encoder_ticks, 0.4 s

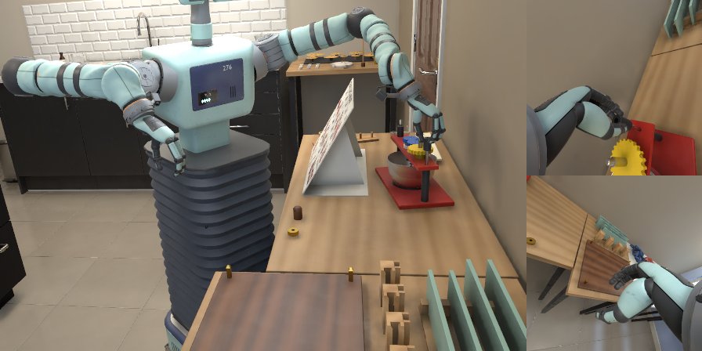R joints 34 103 -24 119 105 -61 43, 450 -369 252, 0 0 -100, 98 20 0, 46, tips 12 10 105, 20 68 106, 5 69 105. L joints 104 62 -107 86 86 -56 85, 635 277 193, 2 2 -100, -98 -21 -3, 12, tips 13 -26 105, 20 -50 105, 5 -52 106. Torso joints 268. Base. Camera 1360 -799 605, -75 56 -36, 62 78 -7
2435,3224,1778,3399,3239,1349,2541,46,12,10,105,20,68,106,5,69,105,3226,2758,827,3021,3027,1407,3016,12,13,-26,105,20,-50,105,5,-52,106,268,0,0,2048

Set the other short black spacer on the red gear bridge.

2435,3224,1778,3399,3239,1349,2541,46,12,10,105,20,69,106,5,68,105,3200,2745,826,3015,2993,1425,3035,0,12,-34,103,20,-47,104,5,-46,104,268,0,0,2048
